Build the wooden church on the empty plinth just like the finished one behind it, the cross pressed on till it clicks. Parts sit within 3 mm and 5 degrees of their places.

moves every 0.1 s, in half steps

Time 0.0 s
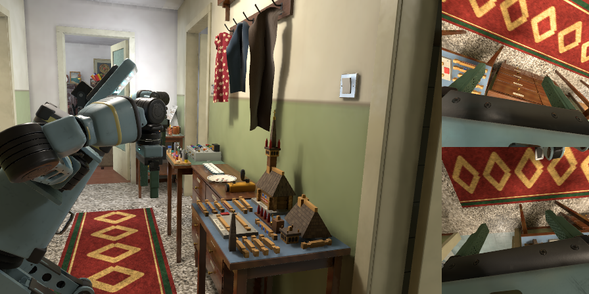C509 R452567468500600500458500591110e402532413 L427563639500600499457500590110e362526675

hold
R500496500 L500494500e505510504
R500482500e512504496 L499482498e515520507
R500466500e518502494 L499466498e520518507
R500454500502500499500e521494495 L500454500502500499500e521508502
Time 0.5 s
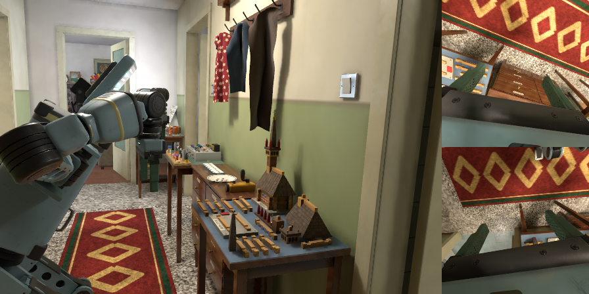C509 R452562468500600500458500591110e404532412 L427557639500600500457500590110e365529676

R499452498e519484496 L500450500e519496499
R499450498e518478497 L500450500e515486497
R500452500499500498500e514472499 L500452500e511480495
R501458502e512472499 L500456500e508478494
R500464500e512474499 L500462500500500500500e504476495
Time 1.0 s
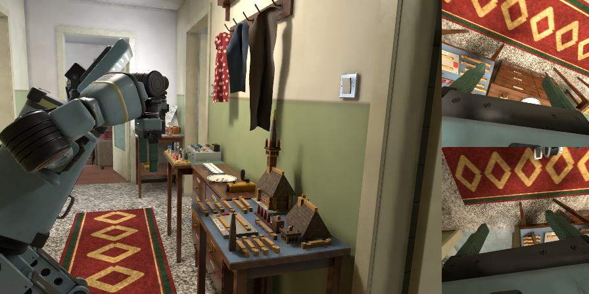C509 R452549468502600500457501590110e409526411 L427544639501600500457500590110e368525675

R500460500e512472499 L500462500e499468496
R500458500e513472501 L502458499e497462492
R500464500e513476501 L502466499e497466492
R501480502500500503500e503470498 L500482500498500501500e492470496
L503498500498500501500
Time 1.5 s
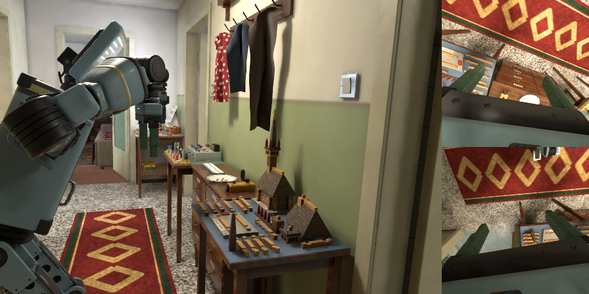C509 R452541468501600500458500591110e411519411 L427535639500600500457501590110e368515673

hold
R500502500
hold
hold
B501500500
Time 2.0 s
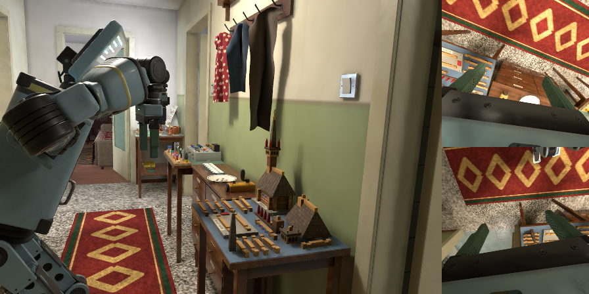C509 R452541468500600500458500591110e411518411 L427536639500600499457500590110e368515673

B506497498
B515493496
B525488493
B535484490
B544480488
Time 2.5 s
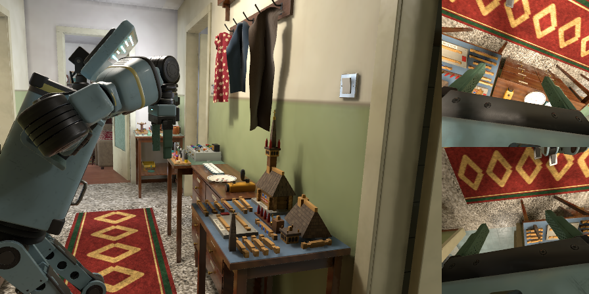C509 R463541466501600500460500592110e419518410 L443536637500600500460501591110e381515673

B551477486
B555474484
B558472483
B560472483
B560472483
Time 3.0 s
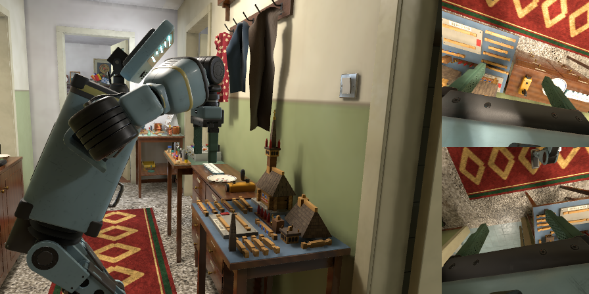C509 R493541458500600500465500594110e444518405 L483536630500600500465500594110e422515670

B558473484
L498500501 B554475485
B548478486
B541481488
B533484491
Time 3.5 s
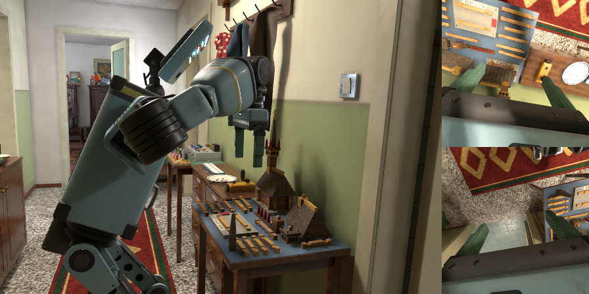C509 R518541450500600500470500595110e468518399 L517536622500600500470500595110e460515665

B524488493
B515493496
hold
hold
hold
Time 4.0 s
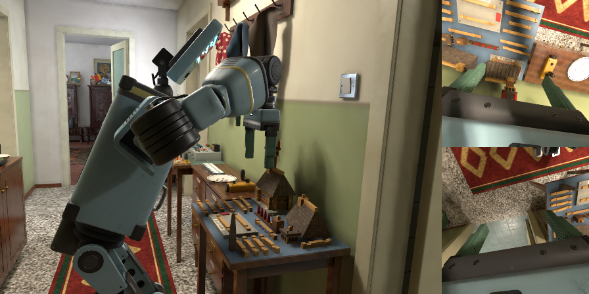C509 R523541448500600500471500596110e474518397 L523536621500600499471500596110e470515663

hold
hold
hold
hold
hold
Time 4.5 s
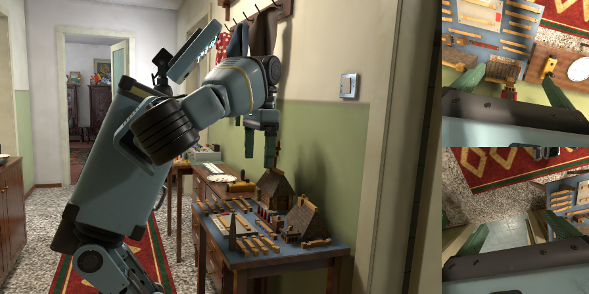C509 R523541448500600500471500596110e474518397 L523536620500600500471500596110e470515663

hold
R503504500500502500500
R505508504500506500500
R506514505501512502500e510512500
R511522509501516502500e516516501
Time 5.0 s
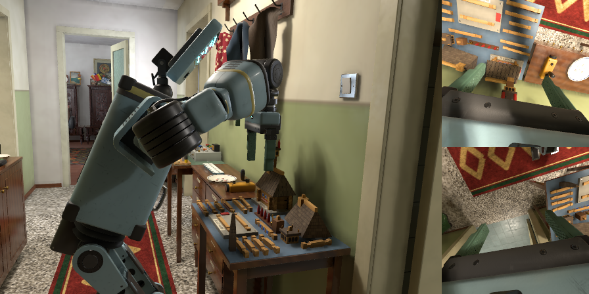C509 R524543449500600500477500597110e475519397 L523536620500600500471500596110e470515663

R515530511501520502500e516516501
R517536517504526502500e520520503
R520540520504530502500e521526502
R520546525502534503500e529528506
R521552529501538504500
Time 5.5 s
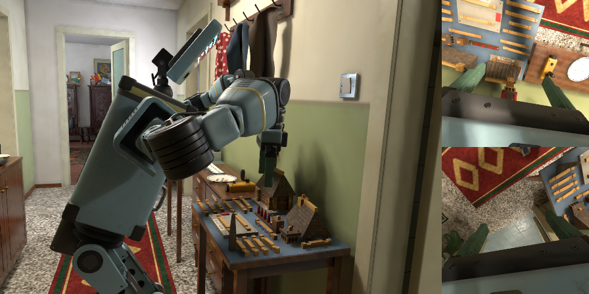C509 R529555454498600503505497600110e481525398 L523536620500600500471500596110e470516663

R522558534501540504500
R521560539501542504500
R519562543500542503500e538530515 Le501500502
R515562548500542503500e536528516
R513562552500544503500e539526519
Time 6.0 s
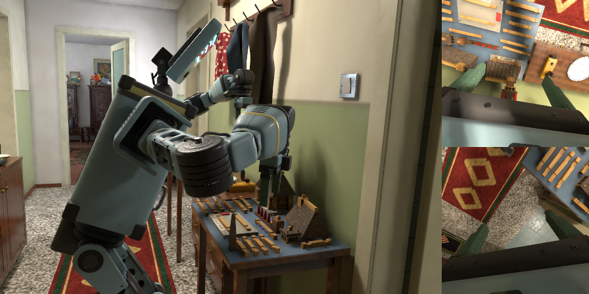C509 R534571466495600504543499590110e492534402 L523536620500600500471500596110e470515663

R508566556498544504500e545530524
R507560557498544501500e540526525
R503558555497542500500e540526528
R498558556497540500500e538522529
R494556556497538500500e540522531
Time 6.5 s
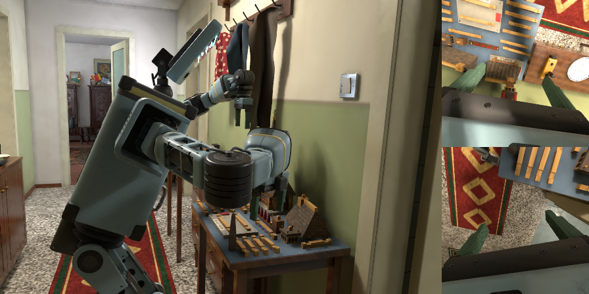C509 R535588481496600503574501567110e503542410 L523536620500600500471500596110e470516663

R493550555497536500500e538518532
R489548550497532500500e535516531
R489542545497530500500e531512529
R488538541499528498500e527512527
R487532537498524497500e524510522
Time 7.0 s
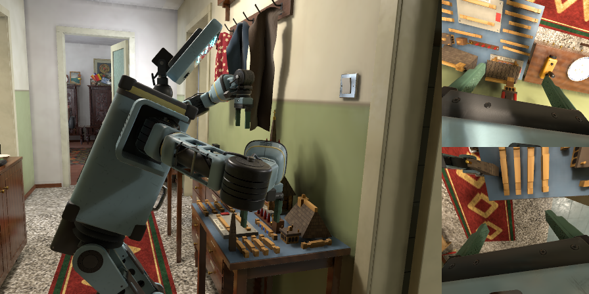C509 R533600494498600501590502543110e513546418 L523536620500600500471500596110e470516663

R485530531499522498500e522508526
R489524525499518498500e517504520
R491520521499514498500e515504517
R493514515499510498500e511504512
R494510509500506500500e508502507
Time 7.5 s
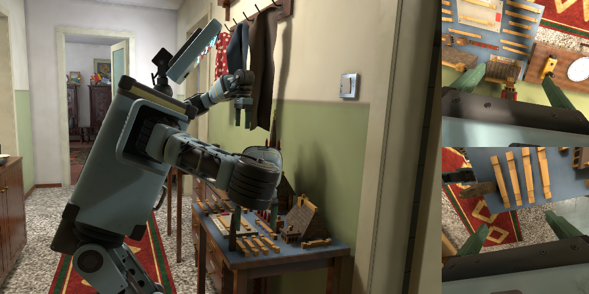C509 R530606499500600500595501530110e517547423 L523536620500600500471500596110e470516663

R496504505500504500500
hold
hold
hold
R513490508500500500460 L496520498500496500460e490498507
R532480516497500500460 L492542499500490500460e479496515
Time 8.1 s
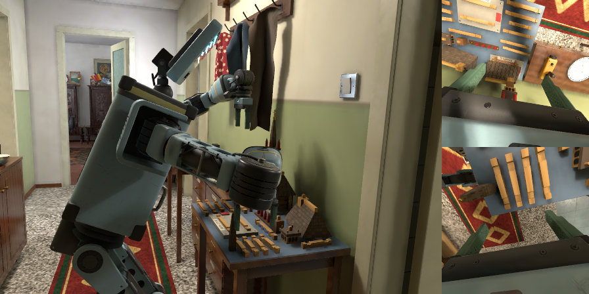C509 R531605500500600500596500529105e518547424 L523538620500600500470500595102e469516664

R560486531490498497460 L487572499500470500460e469500522
R582498544485498493460 L483598497500450500460e470518524
R585508552482500493460 L482612496500438500460e475534523
R569512554484500495463 L482618496500432500466e480540520
R521516549485500493500 L481620494500430500500
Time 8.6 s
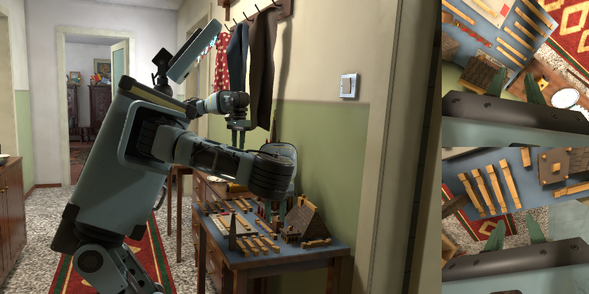C509 R549604512503599487596501529033e530548443 L519564619500600500431499572030e462521669

R471518541485500493500 L480616493499432498500
R428520527485500493500 L478612494499432498500
R405526520484500495500e515504548 L479612495498430501500
R409548512481500494500e514506554 L482614496498430501500
R431566508482500496500e511510559 L482614496500432500500
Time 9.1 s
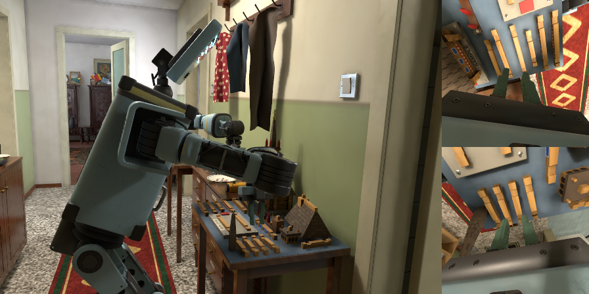C509 R532612520510596472596499529025e535551458 L513595618499600500401499516025e460535672

R458566503489500498500e505516544 L484616495500434500500
R484550502494500499500e500518520 L484610495499440498500
R494530499e498514507 L488590497500458500500
L494562499502480499500
L496534498500492500500
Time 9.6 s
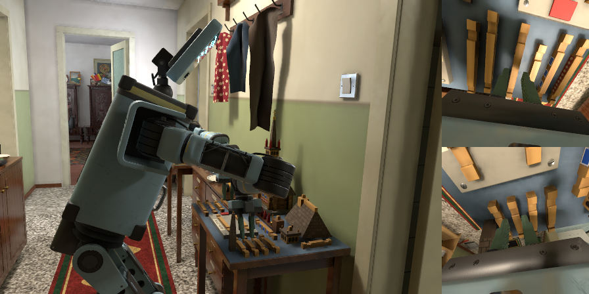C509 R527623520511594467596499530025e535554464 L510621617499600500404499472025e459547670

L499510498
hold
hold
R503506498
R505512496
R505520494
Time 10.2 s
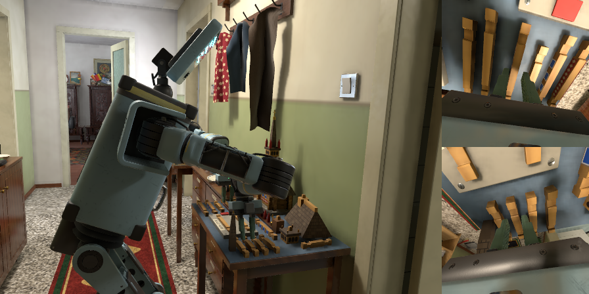C509 R527624520511594467595500530025e535555464 L510622617499600500404499471025e459548670

R504526492
R502522493
R502510496500498497475
R500504497
R500500500500500500500
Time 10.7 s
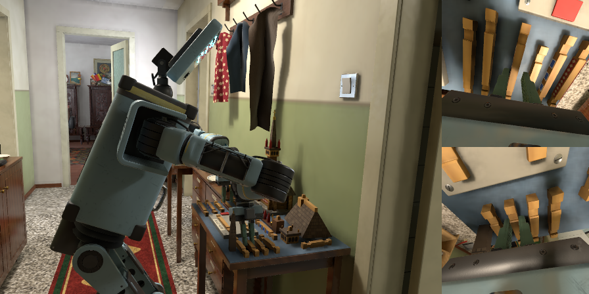C509 R528628518512594467595498530015e534556463 L510622617499600500404499471025e459548670

R500500500
R500496500
R500478500500504500500
R501456502500512500500
R504442505500532500500
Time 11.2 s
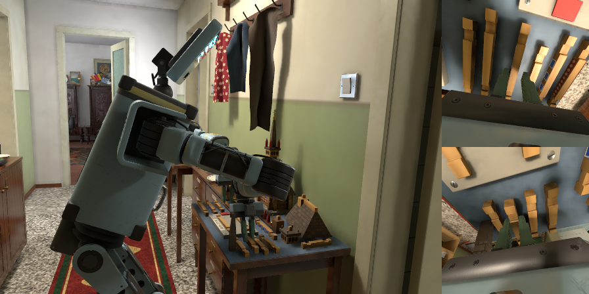C509 R528624518510594467596499526014e535554462 L510622617499600500404499471025e459548670

R508438511500552500500e510466507
R516446523498564501500e513458518
R525458534500566500500e510472525
R532476544500566500500e506492528
R531492549500566500500
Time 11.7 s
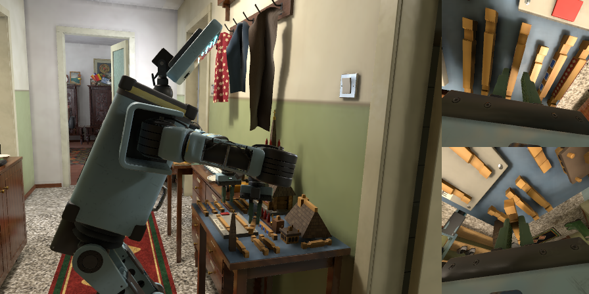C509 R533611525491594467596499471014e537548467 L510622617499600500404499471025e459548670

R517498557500566500500
R499500563500568500500
R475500558500566500500
R456504552502566499500
R451514545502566499500
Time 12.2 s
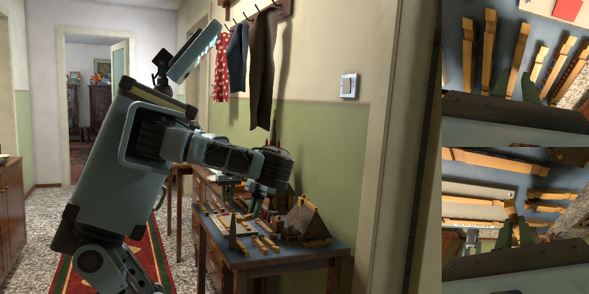C509 R530611541474594479560499420014e537552476 L510622617499600500404499471025e459548670

R454524539501562502500
R470536527501544502500
R487542512500524500500
R495530504
hold
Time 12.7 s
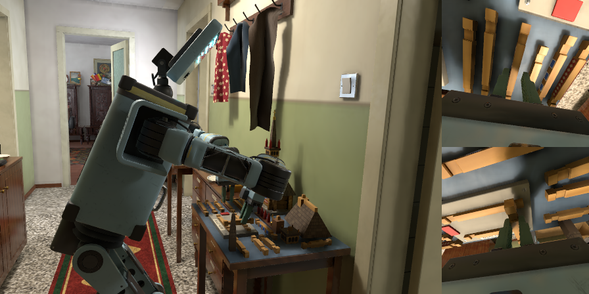C509 R523620547468594489530499405014e535559476 L510622617499600500404499471025e459548670

hold
hold
R498508501
R496516501
R496524501
R500524500
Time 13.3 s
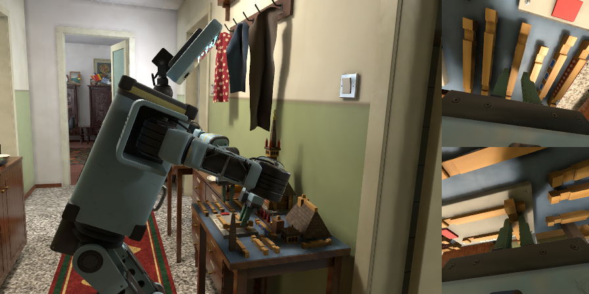C509 R523623547469594489530499405014e534560476 L510622617499600500404499471025e459548670

R500516500
R500506500500500500511
hold
hold
hold
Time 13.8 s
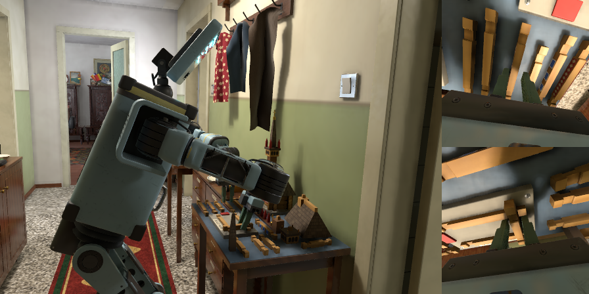C509 R523625547468594489530499405025e534561476 L510622617499600500404499471025e459548670

R500496500
R500476500
R506452498
R532432486501498492500
R563428474505498484500
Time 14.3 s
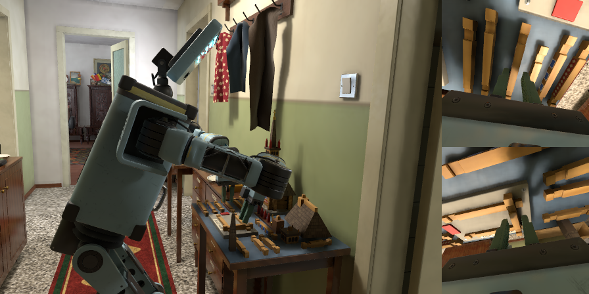C509 R525616546471595490531499405025e536557475 L510622617499600500404499471025e459548670

R593446462508498477500
R612472453508498474500
R622490450510498473500e498470447
R624500449510498473500
R622506450509498471500
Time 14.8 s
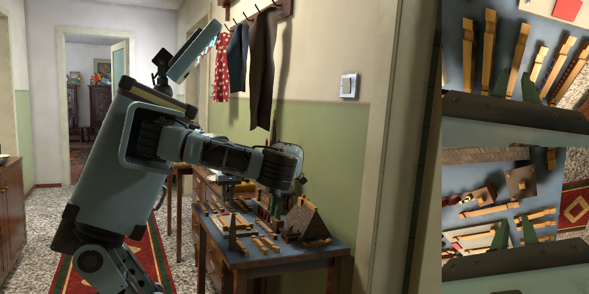C509 R555608533494600498532500405025e536547461 L510622617499600500404499471025e459548670

R619516450509498471500
R615536454510498473500
R601556459508498474500
R564560476506500481500
R529554489
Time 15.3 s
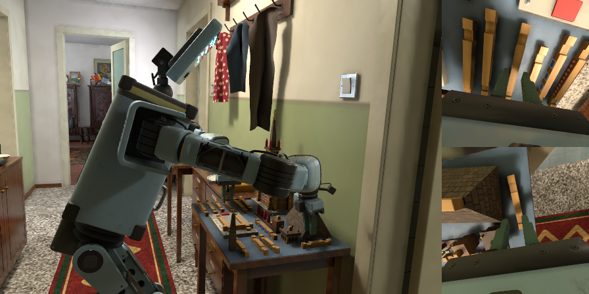C509 R582618522516599505534499406025e534551454 L510622617499600500404499471025e459548670

R509534499502500496500
hold
hold
R497502500
hold
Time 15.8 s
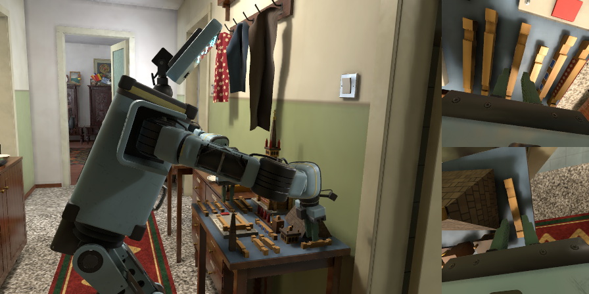C509 R583623522518598506534499406025e533553454 L510622617499600500404499471025e459548670

hold
R500506497498500501500
R499512496
R498512497498500501500
R502510499
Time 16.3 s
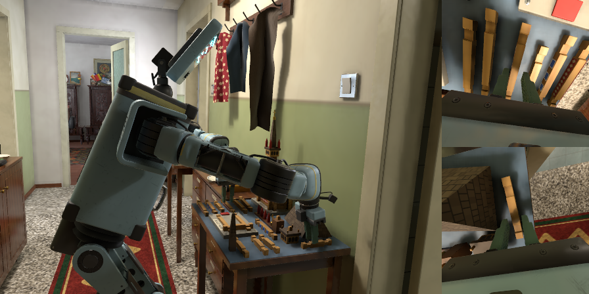C509 R583625521517598505534499406025e533554455 L510622617499600500404499471025e459548670

R504516502
R504526502
R503522500
R503510500500500500475
hold
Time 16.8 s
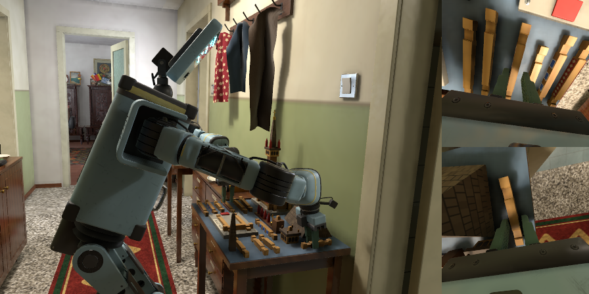C509 R584629521517598504534498406020e533556456 L510622617499600500404499471025e459548670

hold
hold
R500498500
R500478500
R498452501
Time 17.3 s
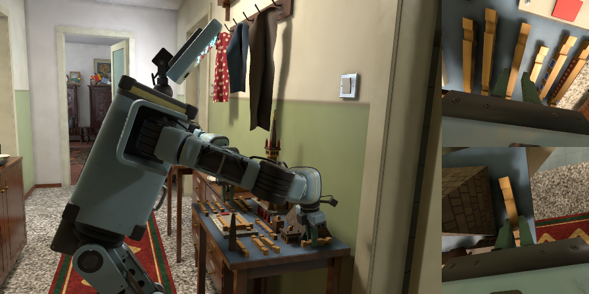C509 R584626521517598504533498406014e533555456 L510622617499600500404499471025e459548670

R492420506e508456487
R484396512
R473388520
R458394531
R441404541500502500500
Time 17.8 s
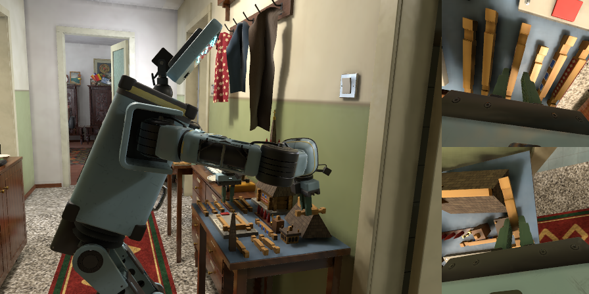C509 R576599527517598505533499406014e535543453 L510622617499600500404499471025e459548670

R429420549
R416440558
R409454562
R404470565
R402482566e511488559
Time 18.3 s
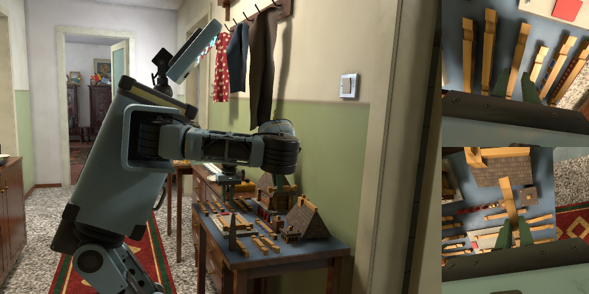C509 R553585543518598505532499405014e538537462 L510622617499600500404499471025e459548670

R402494566500502503500e509492567
R401502567
R402512566
R402520566
R406534564500502500500
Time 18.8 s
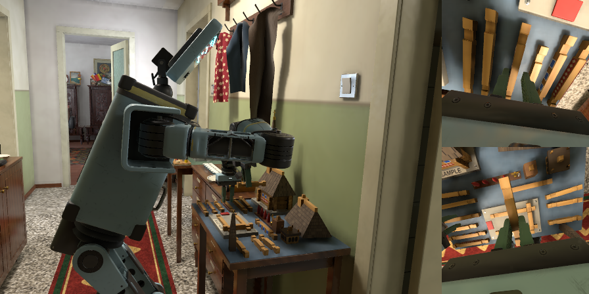C509 R526588562518598504531499405014e539538483 L510622617499600500404499471025e459548670

R409548562
R422568552
R434584546
R452598533501500502500
R468602521e480554527
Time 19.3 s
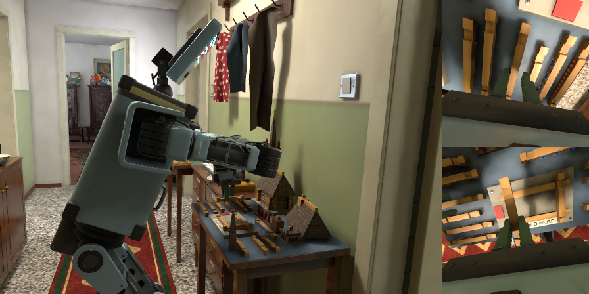C509 R508610574517598504530499405014e533550502 L510622617499600500404499471025e459548670

R484588509e485542511
R495562504
R498530501502502499500
L500502500
R500500500500500500500
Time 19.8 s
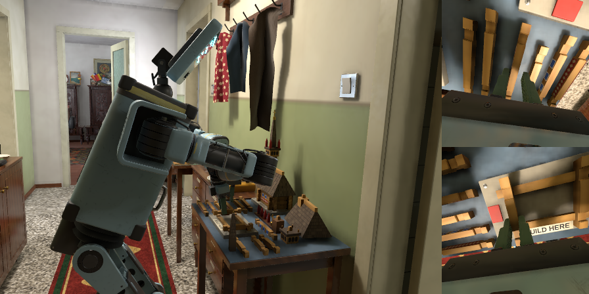C509 R507621575518598505530499405014e531558503 L510622617499600500404499471025e459548670

hold
hold
R504504502 L501510502
R507510502 L501522502
R504520502 L501530502
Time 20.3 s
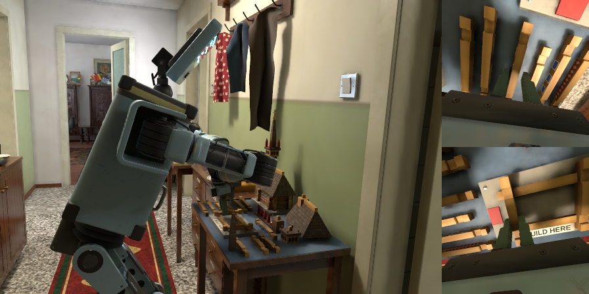C509 R508622575518598504530499405014e531558503 L510626617499600500404499471025e459549670

R501522502 L500530500
R500516500 L497522500
R500508500500502500511 L500512500502500499475
hold
hold
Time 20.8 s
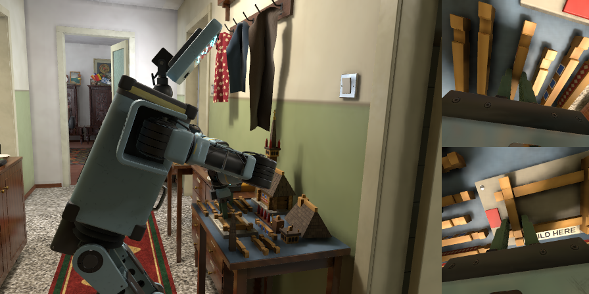C509 R508625575518598504529499404025e530560503 L510630617499600500404500471014e459551669

hold
R500496500
R502474499
R502448493499504498500
R510432466493524500500
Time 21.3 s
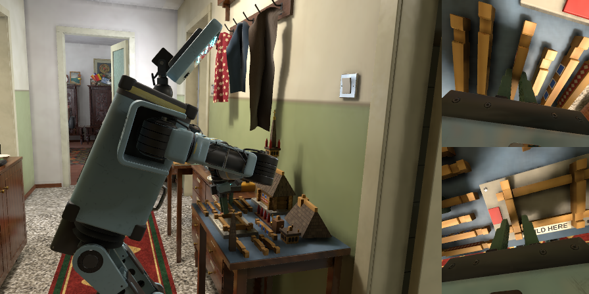C509 R508618573518598503526498403025e531557503 L510630617499600500404500471014e459551669

R520430436487546502503 L500496500
R526448414482560506500 L500476497
R530470399481568509500e521474437 L502454489
R530488392481570511500e522468425 L511442457
R530496392482572513500e515484412 L518440420
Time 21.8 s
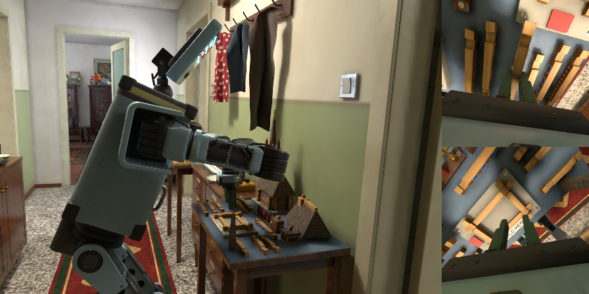C509 R515608549506598480468483407028e537550488 L511620611500600500404500471014e462549669

R528500393483572515500e505502402 L525458395500500500500
R528500396485572516500 L527480381
R527506398489572518500 L529494377
R527514401491572519500 L526500377
R524530408495570521500 L527500381
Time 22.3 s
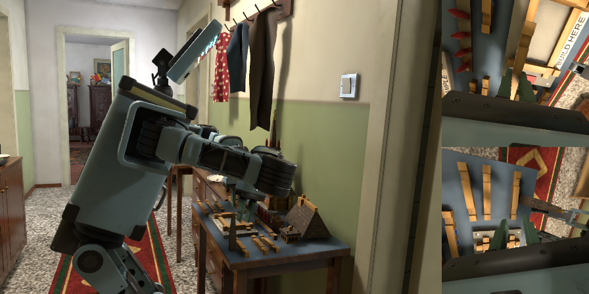C509 R523610521474594477421466448028e535552459 L519616579499600500404499471014e483551649

R523546419497566520500 L525502392
R516554447499546513500 L517510425
R508554474500524507500 L509518459
R502534493500508503500 L504514485
L500504497
